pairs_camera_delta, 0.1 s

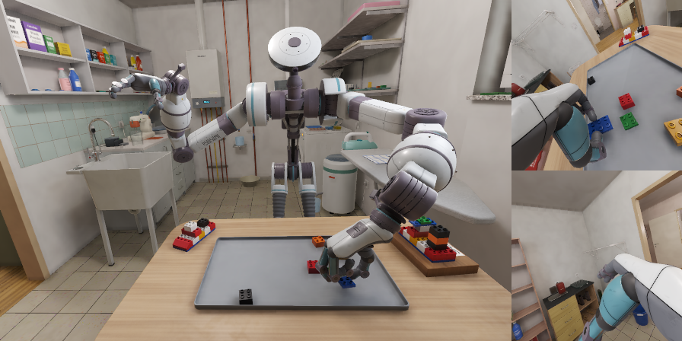R -403 -247 826, 13 76 -64, -87 -23 -45, 119, tips 21 -14 152, 30 130 154, 6 130 155. L 213 268 588, 2 96 28, 99 -6 14, 13, tips 24 -34 134, 26 -79 136, 9 -54 86. Camera 482, -5 -95 -29

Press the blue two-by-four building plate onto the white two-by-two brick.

R: position x=+0 y=+0 z=+0 thumb thumb_x=+0 thumb_y=+0 thumb_z=+0 | L: position x=-24 y=-37 z=+3 rotation rx=+0.2 ry=-3.3 rz=-1.3 grip=-13 thumb thumb_x=+1 thumb_y=-9 thumb_z=-4 index index_x=+2 index_y=+10 index_z=-4 middle middle_x=+0 middle_y=+0 middle_z=-1
